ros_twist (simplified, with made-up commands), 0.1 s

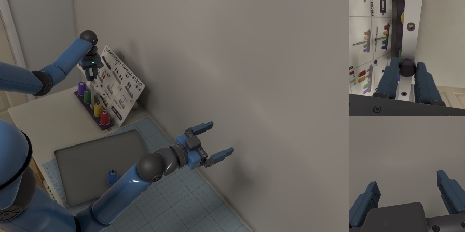R 614 -309 574, 98 -17 9, -17 -99 0, 94. L 587 465 239, 0 0 -100, -100 10 0, 27. Base. Camera 111 -554 1198, 52 45 -73, 77 -62 17

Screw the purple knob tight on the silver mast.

right_twist: {linear: {x: 0.000, y: 0.000, z: 0.000}, angular: {x: 0.00, y: 0.00, z: 0.00}}
right_gripper: {position: 0.094}
left_twist: {linear: {x: 0.000, y: 0.000, z: 0.000}, angular: {x: 0.00, y: 0.00, z: 0.00}}
left_gripper: {position: 0.042}
cmd_vel: {linear: {x: 0.000, y: 0.000}, angular: {z: 0.00}}
